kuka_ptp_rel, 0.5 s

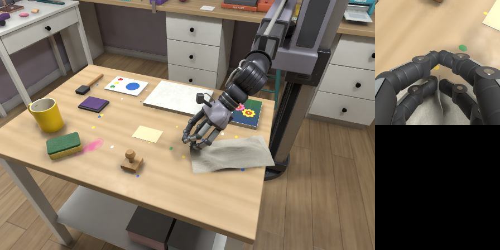R joints -86 118 108 -34 -61 152, 231 813 817, 52 44 -73, 56 -82 -10, 0, tips 18 -3 148, 18 7 148, -18 8 148, -18 -8 148. Torso joints 666. Camera 72 1314 1340, 24 -71 -66, -94 -33 1

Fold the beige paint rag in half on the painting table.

PTP_REL {A1 -0.02, A2 -3.4, A3 -3.4, A4 -4.92, A5 3.24, A6 3.40}
GRIP(0.1)
